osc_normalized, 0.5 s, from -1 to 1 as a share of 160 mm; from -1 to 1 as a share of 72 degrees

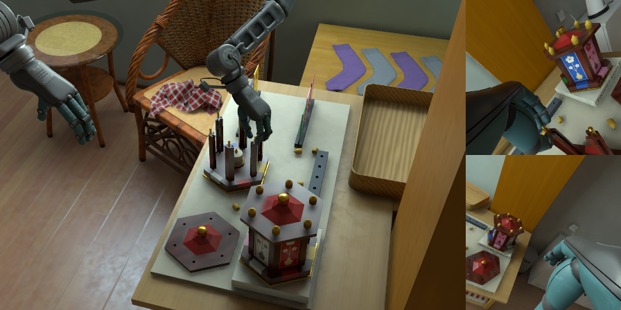R 501 -345 487, 1 0 -100, 87 50 0, 96, tips 15 -12 123, 21 106 124, 4 106 125, -13 107 122. L 472 141 190, 10 3 -99, -97 -24 -10, 17, tips 15 -31 124, 24 -63 126, 7 -63 125, -10 -41 61. Base. Camera 1364 -538 1165, -60 41 -68, 57 82 -1

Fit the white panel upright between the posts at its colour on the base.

[0.000, 0.000, 0.000, 0.000, 0.000, 0.000, -1.00, 0.000, 0.000, 0.000, 0.000, 0.000, 0.000, 0.000, 0.000, 0.000, 0.000, 0.000, 0.000, -0.033, -0.013, 0.474, -0.001, 0.004, -0.304, 0.63, 0.000, 0.000, 0.000, 0.000, 0.000, 0.000, 0.000, 0.000, 0.000, 0.000, 0.004, 0.019, 0.000, 0.000, 0.000]
